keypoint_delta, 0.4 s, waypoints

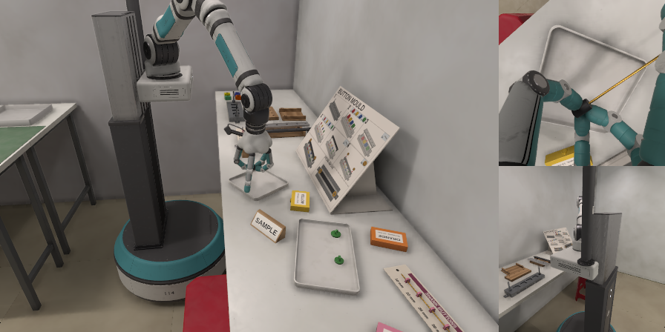R 18 504 900, -2 99 15, 99 0 12, 9, tips 0 -13 132, 107 -35 134, 7 10 131, -7 10 132, -107 -35 134. Base. Camera 1366, 0 48 88, 100 0 0

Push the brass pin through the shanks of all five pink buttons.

R498530512511501493492501491t500509493i500500500m497493495r503493495l500500500 B500500500
